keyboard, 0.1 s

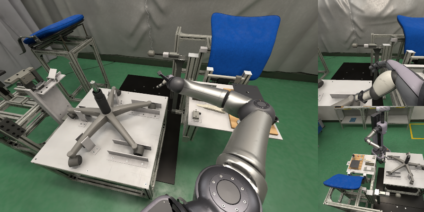R 17 463 596, -62 67 40, 53 -1 85, 70, tips 13 -3 105, 20 80 106, 5 80 105, -8 34 55. Base. Head -35 48. Camera 581, 0 74 67, 100 0 0

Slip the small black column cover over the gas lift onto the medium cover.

> d28 r1 s3 e2
